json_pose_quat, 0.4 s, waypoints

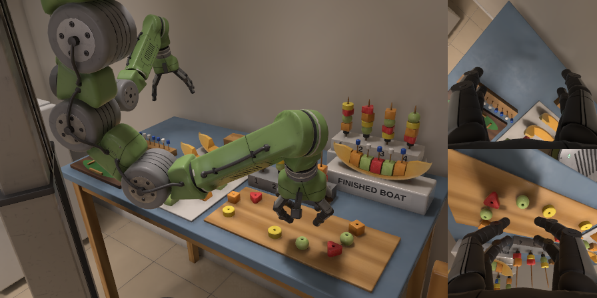R 422 -329 94, 25 31 -92, -78 63 0, 40, tips 19 -28 147, 18 28 147, -18 28 147, -18 -28 147. L 362 478 175, 15 14 -98, 94 -31 10, 126, tips 18 74 147, 18 -74 147, -18 -74 147, -18 74 147. Base. Camera 37 -910 583, 31 85 -43, 92 -38 -8
{"right": {"position": [0.422, -0.329, 0.094], "rotation": [0.184, -0.422, 0.883, 0.088], "gripper": 0.040, "thumb": [0.019, -0.028, 0.147], "index": [0.018, 0.028, 0.147], "middle": [-0.018, 0.028, 0.147], "ring": [-0.018, -0.028, 0.147]}, "left": {"position": [0.362, 0.478, 0.175], "rotation": [0.013, -0.804, -0.586, -0.102], "gripper": 0.126, "thumb": [0.018, 0.074, 0.147], "index": [0.018, -0.074, 0.147], "middle": [-0.018, -0.074, 0.147], "ring": [-0.018, 0.074, 0.147]}, "base": [0.000, 0.000, 0.000]}

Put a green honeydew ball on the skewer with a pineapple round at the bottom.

{"right": {"position": [0.411, -0.339, 0.077], "rotation": [0.180, -0.428, 0.881, 0.087], "index": [0.018, 0.028, 0.146]}, "left": {"position": [0.363, 0.478, 0.175]}}
